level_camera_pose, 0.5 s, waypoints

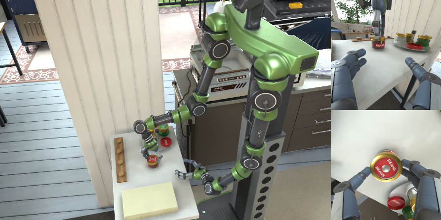R -148 1413 1281, -1 100 -1, -85 0 53, 65, tips 0 -41 145, 12 41 146, -12 40 147. L 23 1438 1231, -88 1 47, 47 2 88, 88, tips 0 53 145, 12 -52 147, -12 -52 147. Base. Camera 2336, -3 63 78, 100 5 0
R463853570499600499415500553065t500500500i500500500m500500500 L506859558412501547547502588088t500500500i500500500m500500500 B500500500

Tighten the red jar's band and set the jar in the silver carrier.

R463855570499600499431500572049t500533492i500473495m500473495 L506859558411501546546501589088m500499500
